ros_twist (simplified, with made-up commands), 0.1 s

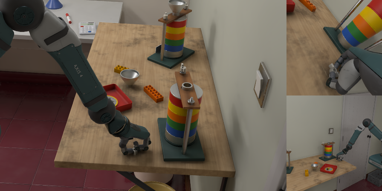R 503 317 -2, 0 0 -100, 83 56 0, 4, tips 18 32 106, 18 60 108, 7 44 69. Base. Camera 654 -562 815, -13 82 -55, 98 19 5

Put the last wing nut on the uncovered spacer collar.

twist: {linear: {x: -0.001, y: 0.002, z: 0.015}, angular: {x: 0.00, y: 0.00, z: 0.00}}
gripper: {position: 0.000}
thumb: {thumb_x: 0.000, thumb_y: 0.000, thumb_z: 0.000}
index: {index_x: 0.000, index_y: 0.000, index_z: 0.000}
middle: {middle_x: 0.000, middle_y: 0.000, middle_z: -0.011}
cmd_vel: {linear: {x: 0.000, y: 0.000}, angular: {z: 0.00}}
